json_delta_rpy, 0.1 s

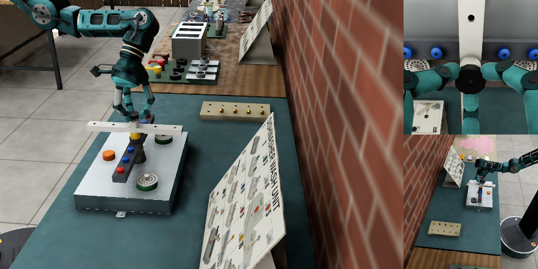R 468 -316 999, 0 0 -100, 83 56 0, 26, tips 0 -21 152, 18 11 151, -18 11 152. Base. Camera 292 -1340 1504, 30 82 -49, 94 -35 0

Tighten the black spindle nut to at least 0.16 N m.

{"arm": {"position": {"x": 0.3, "y": 0.0, "z": 0.2}, "rotation": {"roll": -0.1, "pitch": 0.0, "yaw": -6.3}, "grip": 0.07, "thumb": {"thumb_x": 0.0, "thumb_y": 3.6, "thumb_z": -2.9}, "index": {"index_x": -3.6, "index_y": -2.6, "index_z": -4.1}, "middle": {"middle_x": 3.8, "middle_y": -2.2, "middle_z": -4.3}}}
